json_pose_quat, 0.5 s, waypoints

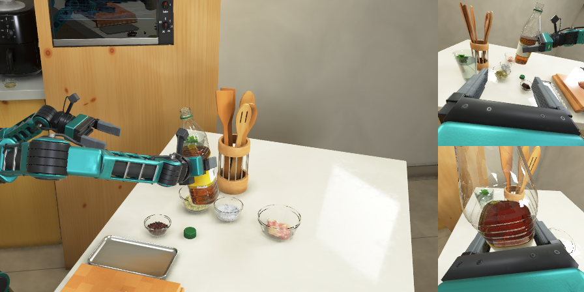R 436 -562 1115, 91 22 -36, 32 -91 25, 77. L 394 -261 1113, 34 -93 -17, -94 -34 0, 94. Camera -664 -1375 1877, 73 50 -46, 58 -82 3
{"right": {"position": [0.436, -0.562, 1.115], "rotation": [0.011, 0.798, 0.210, 0.564], "gripper": 0.077}, "left": {"position": [0.394, -0.261, 1.113], "rotation": [0.369, 0.628, -0.439, 0.526], "gripper": 0.094}}

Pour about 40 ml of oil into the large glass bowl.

{"right": {"position": [0.433, -0.619, 1.116], "rotation": [0.144, 0.816, 0.102, 0.550], "gripper": 0.067}}
